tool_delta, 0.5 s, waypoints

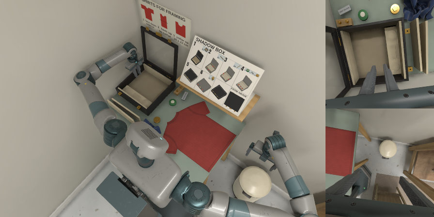R 411 1286 381, 0 100 0, 78 0 -63, 128. L -298 1334 1053, 1 100 2, -65 3 -76, 23. Base. Camera 1565, -8 87 49, 100 9 0

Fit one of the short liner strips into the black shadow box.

R500500500 L499509493498500500500 B500500500
